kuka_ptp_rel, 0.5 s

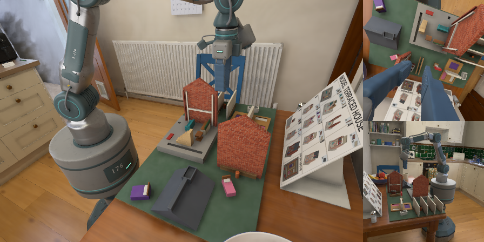R joints -28 23 83 0 75 19, 526 270 1062, -1 0 -100, -16 99 0, 28. Torso joints 87. Base. Camera 774 -278 1341, -52 63 -57, 81 58 -9

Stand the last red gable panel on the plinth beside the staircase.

PTP_REL {A1 7.88, A2 8.24, A3 -12.77, A4 -0.07, A5 4.48, A6 -7.88}
